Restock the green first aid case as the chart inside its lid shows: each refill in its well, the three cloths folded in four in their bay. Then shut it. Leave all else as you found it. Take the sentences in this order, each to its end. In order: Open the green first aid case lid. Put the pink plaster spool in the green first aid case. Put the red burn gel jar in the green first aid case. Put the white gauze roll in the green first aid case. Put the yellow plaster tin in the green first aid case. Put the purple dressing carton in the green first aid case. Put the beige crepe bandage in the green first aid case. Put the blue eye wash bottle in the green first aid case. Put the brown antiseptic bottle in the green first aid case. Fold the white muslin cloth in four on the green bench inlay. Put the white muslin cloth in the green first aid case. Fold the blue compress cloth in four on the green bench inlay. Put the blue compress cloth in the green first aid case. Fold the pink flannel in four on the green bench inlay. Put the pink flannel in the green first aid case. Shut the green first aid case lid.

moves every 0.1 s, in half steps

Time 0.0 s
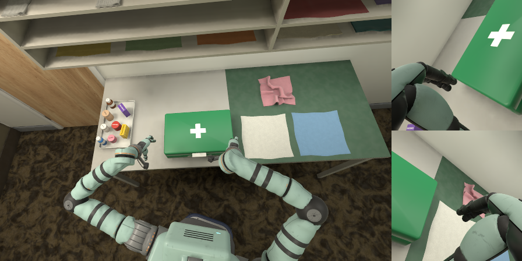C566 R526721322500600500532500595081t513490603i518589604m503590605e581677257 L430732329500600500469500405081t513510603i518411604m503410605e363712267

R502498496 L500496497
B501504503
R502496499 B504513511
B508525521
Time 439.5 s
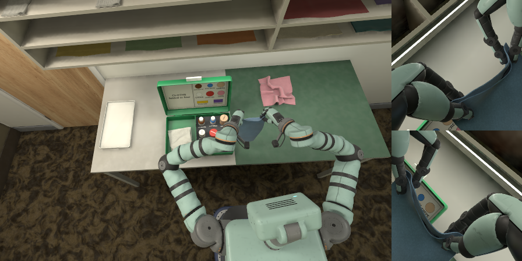C566 R557703354472589535466456583000t512533605i518542605m503541606e645712311 L533703353525589538473544414000t514468606i518457606m504460606e458713304

B508571501
B508570500
B508569500
B507567500
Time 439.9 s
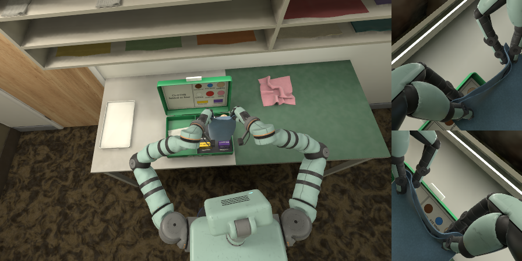C566 R525703357472589535466457583000t512533605i518542605m503541606e613712314 L501703356525589538473544414000t514468606i518457606m504460606e426714307

B507565500
B507562501
B506559501
B506555500
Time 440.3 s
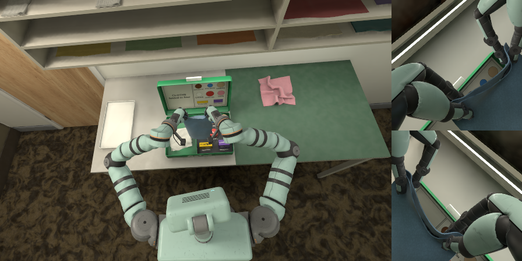C566 R497703359472589535466457583000t512533605i518542605m503541606e585712316 L473703358525589538473544414000t514468606i518457606m504460606e398713309

B506551500
B505546500
B504541500
B504536500
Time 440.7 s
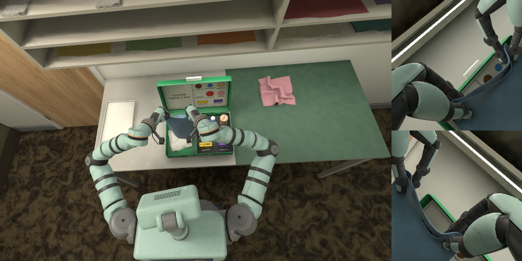C566 R477703360472589535466457583000t512533605i518542605m503541606e564712318 L453703359525589538473544414000t514468606i518457606m504460606e377713311

B504531500
B503525500
B502519501
B501513500
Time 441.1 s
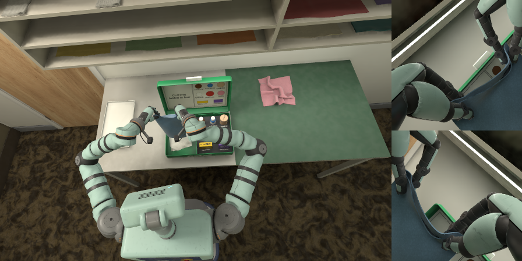C566 R467703361472589535465457583000t512533605i518542605m503541606e552712319 L443703360525589538473544414000t514468606i518457606m504460606e365713312

B500507500
hold
hold
hold
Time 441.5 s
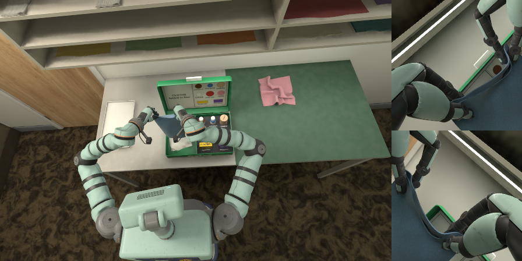C566 R466703361472589535466456583000t512533605i518542605m503541606e550712319 L442703360525589538473544414000t514468606i518457606m504460606e363713312

hold
hold
hold
hold
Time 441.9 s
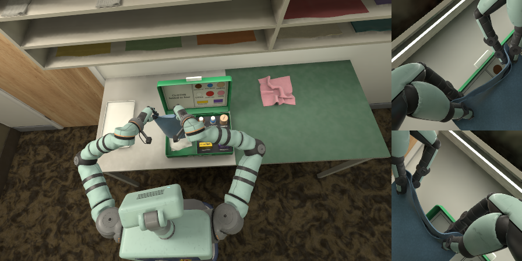C566 R466703361472589535466457583000t512533605i518542605m503541606e550712319 L442703360525589538473544414000t514468606i518457606m504460606e363714311

hold
hold
hold
hold
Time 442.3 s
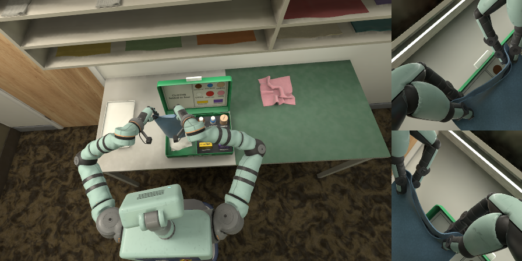C566 R466703361472589535466456583000t512533605i518542605m503541606e550712319 L442703360525589538473544414000t514468606i518457606m504460606e363713311

hold
hold
hold
R502508493 L503508495
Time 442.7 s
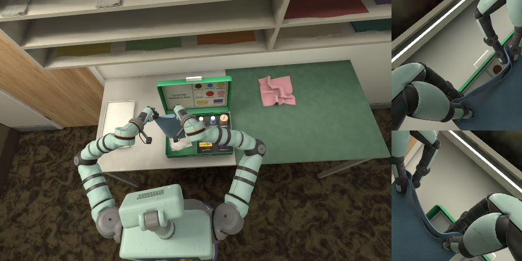C566 R466703361472589535466456583000t512533605i518542605m503541606e550712319 L442703360525589538473544414000t514468606i518457606m504460606e363714311

R506520489 L506520489
R510530487 L510530487
R511538485 L511538485
R512540487 L511542485500502500500
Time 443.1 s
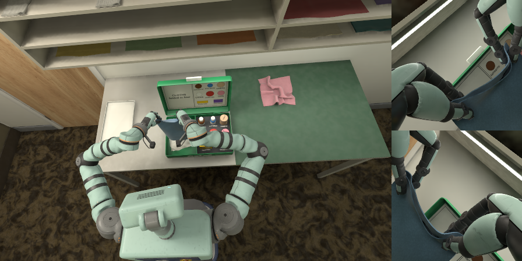C566 R469711358472589536466456583000t512533605i518542605m503541606e554716317 L444711357525589538473544414000t514468606i518457606m504460606e363718311

R511540488500502500500 L511540488
R508536491 L508536491
R506534492 L506534492
R505532496 L506530495
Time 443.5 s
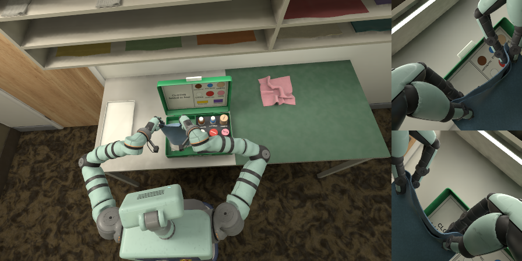C566 R470720357472589536466456583000t512533605i518542605m503541606e557722315 L446720356525589538472544414000t514468606i518457606m504460606e362723311

R503528497 L504528499
R503524500 L501526502
R501524502 L501524502
R501522504 L501522504498500501500
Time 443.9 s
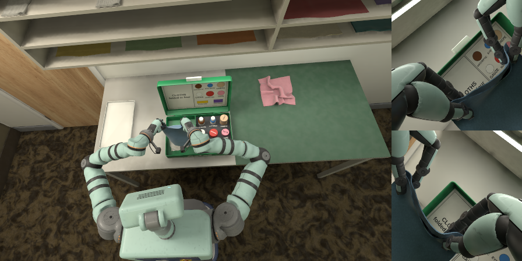C566 R471726358472589536466456583000t512533605i518542605m503541606e558727314 L447726357525589537472544414000t514468606i518457606m504460606e362728310

R501520507499500498500 L501522507
R501520507 L501518507
R499520508497500500500 L499518508497500500500
R499518511 L499518511
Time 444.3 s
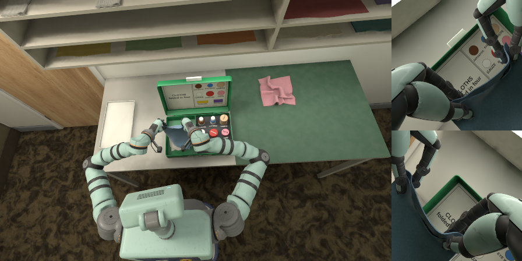C566 R471732360473590534466458584000t512533605i518542605m503541606e558730313 L447732359524590536472542414000t514468606i518457606m504460606e362732309

R499518514 L499518514
R499516517 L499518517
R500514521499500498500 L499516520
R498516523 L498514523498500501500
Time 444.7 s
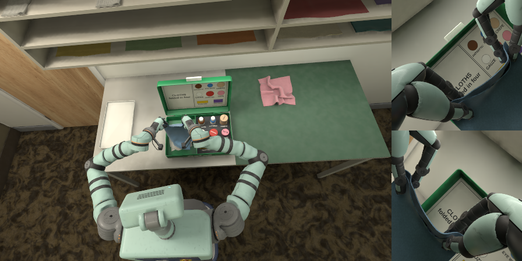C566 R471736365474590533466459584000t513533605i518542605m503541606e558733313 L447736364524590535472541413000t515468606i518457606m504460606e363735309

R498518523 L500514524
R500516524500500500500 L501516523
R500516521 L500518521500500500500
R500516521499500498500 L498518523498500501500
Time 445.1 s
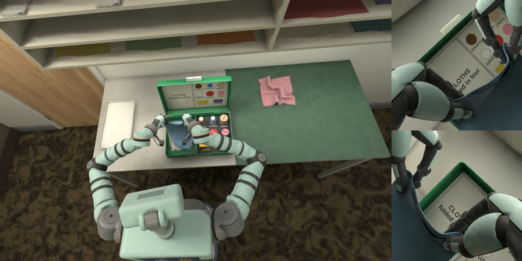C566 R471741371474591533466459585000t512533605i518542605m503541606e556736313 L446741370524591534472540413000t515468606i518457606m504460606e364737309

R498516523497500500500 L498516523
R497516521497500500500 L500516521497500500500
R500518521 L500518521
R500518521499500498500 L498518523498500501500
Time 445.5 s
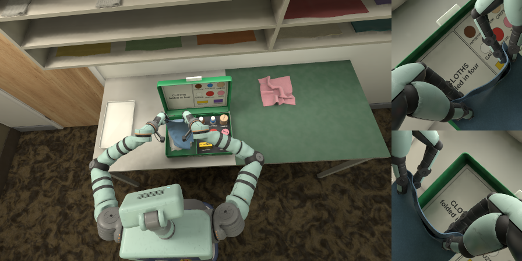C566 R470745376474592531465461585000t512533605i518542605m503541606e554738314 L446745375524592532471538412000t515468606i518457606m504460606e366739309

R500520521 L500518521498500501500
R498520523499500498500 L500518521498500501500
R498518523496500498500 L500518521498500501500
R500518521 L499520520498500501500
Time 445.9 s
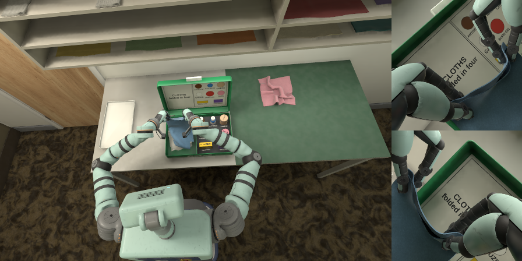C566 R470750382475593528465464586000t512533605i518542605m503541606e552739315 L446750381522593531471536411000t515468606i518457606m504460606e368740310

R499520520499502498500 L497520521497498503500
R499520520499502496500 L500520521
R499518520 L501518520500500503500
R500518518 L499518520
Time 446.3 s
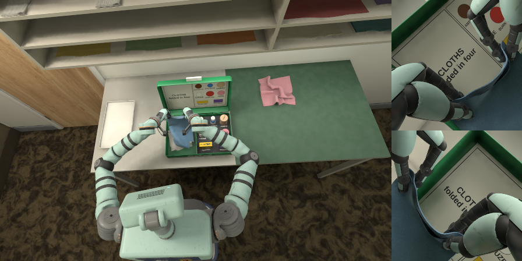C566 R470756387477593528465465587000t512533605i518542605m503542606e549741315 L446755386520593529471534411000t515468606i518457606m504460606e370742311

R500518518500502500500 L499516517500498500500
R499516517 L499516514
R499516514 L497516515
R500516513 L499516514
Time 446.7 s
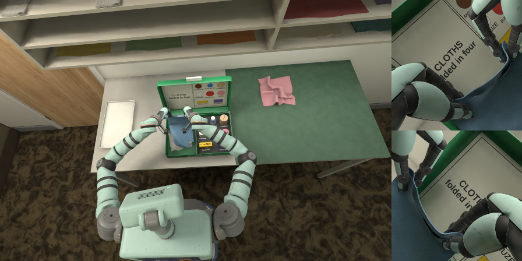C566 R470760391477593528465466587000t512533605i518542605m503542606e547743316 L446760390520593529472534410000t515468606i518457606m504460606e372743311

R500514513500502500500 L500516513500498500500
R499510511 L501512510
R499506508 L500506506
L498500501
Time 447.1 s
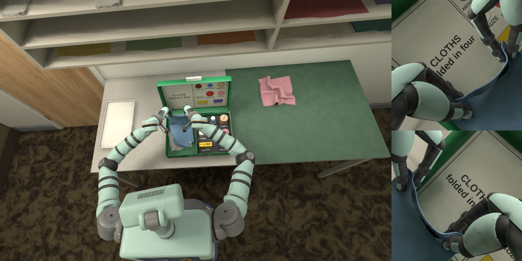C566 R470763394478593528466466588000t512533605i518542605m503542606e545744316 L446763392520594529472534410000t515468606i518457606m504460606e374744312

R500498497
L500496497
hold
hold
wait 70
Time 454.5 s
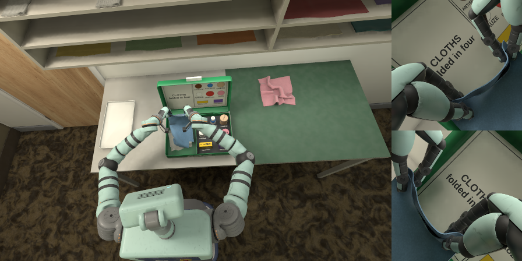C566 R470763393478593528466466588000t512533605i518542605m503542606e545744316 L446763392520594529472534410000t515468606i518457606m504460606e374744312

R501496492 L501498492
R500498484 L500498484
R500500476 L499498477
R501500470 L499500472
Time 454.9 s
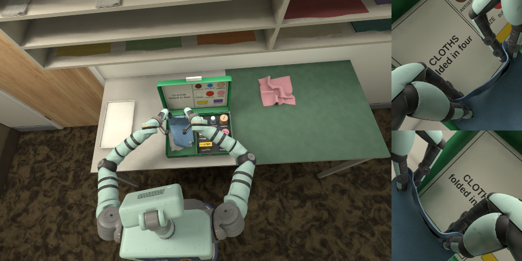C566 R470763390478593528466466588000t512533605i518542605m503542606e547745315 L446763389520593529472534410000t515468606i518457606m504460606e373745311

R500502469 L501502467
R500504469 L501506467
R501506467 L500506469
R501508467500502500500 L500508469
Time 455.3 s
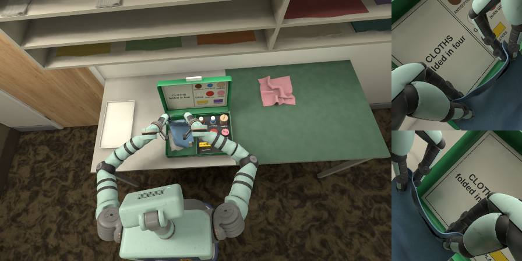C566 R470765383478593528466465588000t512533605i518542605m503542606e549747313 L446765382520593529472534410000t515468606i518457606m504460606e370748308

R500510466 L501510467500498500500
R500512466 L500512466503498500500
R500514466501502502500 L500514466503498500500
R500516469503502500500 L501516467
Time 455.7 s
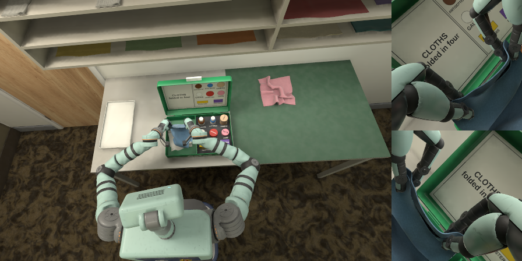C566 R470769376478593530468464588000t512533605i518542605m503542606e552752309 L446769375520593531474536410000t515468606i518457606m504460606e368753304

R499516472 L501516470500498500500
R501516473500502500500 L501516473
R501518473502502499500 L502518475503498500500
R499518474502502499500 L502518475
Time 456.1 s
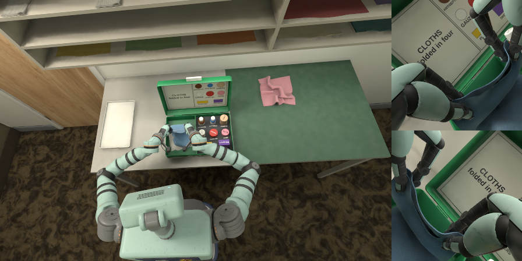C566 R470773370479593531469463588000t512533605i518542605m503542606e553756306 L446773370519593533475537410000t515468606i518457606m504460606e367757301

R500518476502502499500 L500518476
R502518477502502499500 L500518479501498502500
R500518479 L502518477
R500516479503502500500 L502518477501498502500
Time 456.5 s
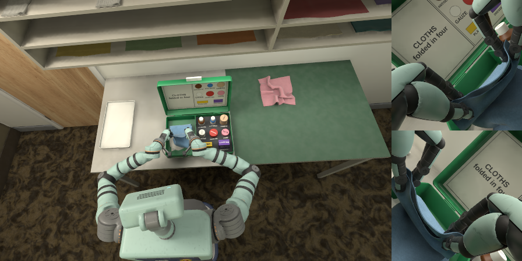C566 R470778366479592532470463588000t512533605i518542605m503542606e553760303 L446778365518592534476537410000t515468606i518457606m504460606e367761298

R501516480 L501516480
R501516480 L501516480502500499500
R500514482503500500500 L501514480502498499500e497510490
R500514482503502500500 L500514482503498500500
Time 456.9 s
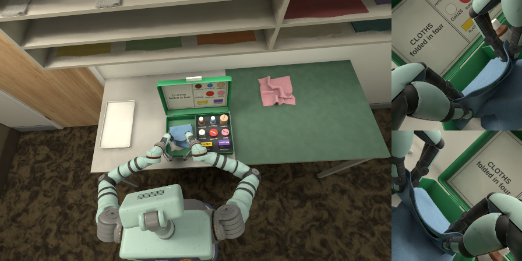C566 R470782362479592534471461587000t512533605i518542605m503542606e554764299 L446782361518592535477539411000t515468606i518457606m504460606e366764295

R500514482 L500514484
R501514483501500502500e504506489 L501514483503500500500
R501510486503500500500e503504492 L501510486
R499506490e500506494 L501506492502500499500
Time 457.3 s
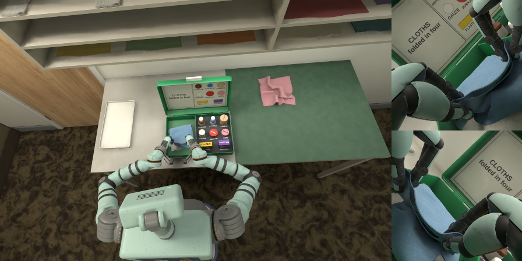C566 R470785359479591536471460587000t512533605i518542605m503542606e555766296 L446785358518591537477540411000t515468606i518457606m504460606e366767292

R500502494e499504498 L500502494
hold
hold
hold
R500492503 L500490503
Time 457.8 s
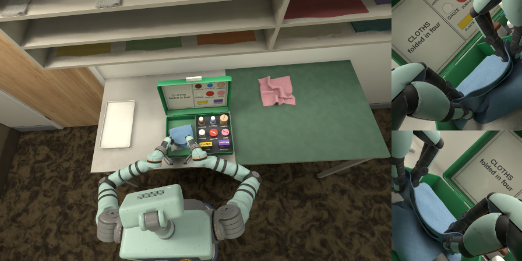C566 R470785359479591536471460587000t512533605i518542605m503542606e555767296 L447785358518591537478541411000t515468606i518457606m504460606e366768291

R499484508 L499484508
R499476514 L498476513498500501500
R499470517497500500500 L499468517
R500464518497498500500 L499466520498502501500
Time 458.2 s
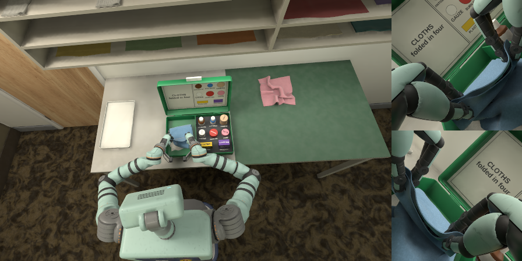C566 R470781362479591535471460587000t512533605i518542605m503542606e554764299 L446781361518591536477540411000t515468606i518457606m504460606e366765294

R500462518 L500462521
R500460521500498500500e498470525 L500460521499502498500
R500460524500498500500e498466525 L498458523
R499456527500496500500 L498454525500504500500
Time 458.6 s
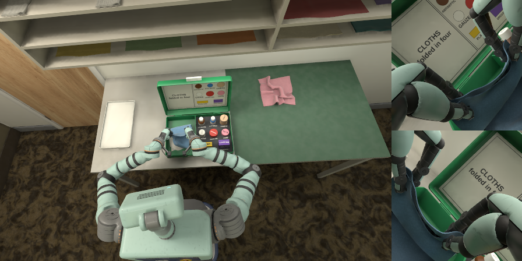C566 R470773367479592534470461587000t512533605i518542605m503542606e554758304 L446773366519592535476539411000t515468606i518457606m504460606e367759299

R499452527498496501500 L498454528500504500500
R500452524500496503500 L498452525500504497500
R500450521 L499450520500504497500e497464521
R501450510501496502500 L499450508
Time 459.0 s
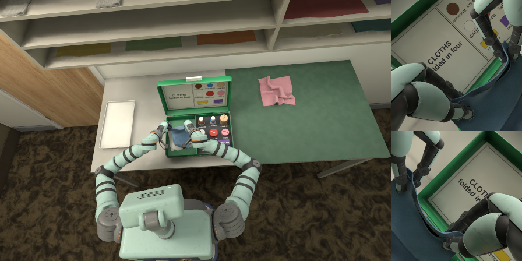C566 R470763373477592533468461586000t512533605i518542605m503542606e553751309 L446763372521592534473539412000t515468606i518457606m504460606e366752304

R500450500 L498450501502502499500
R499448493501498502500 L500450494502504499500
R499448490501498502500 L499450490
R500452487500498503500 L500448487500502497500
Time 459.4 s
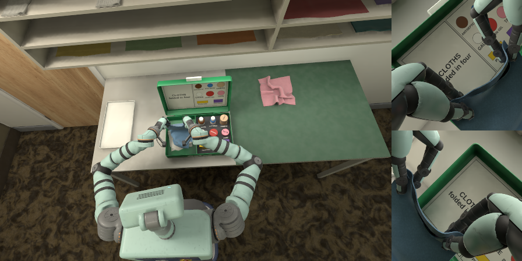C566 R470752373475591533466460585000t512533605i518542605m503541606e554746311 L446752372522591534472540412000t515468606i518457606m504460606e366746306

R501452486 L500452484500502497500
R500452484501498502500 L500452484502502499500
R500454484 L501454483
R500454482 L500456482502500499500
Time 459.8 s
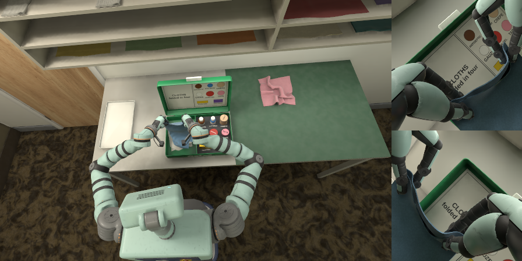C566 R470742370473591533466459585000t512533605i518542605m503541606e554740313 L446742369524591534472540413000t515468606i518457606m504460606e365741308

R500456479 L500456479
R500458476503500500500 L500456476
R501458473 L501458473503500500500
R502460472 L501460473
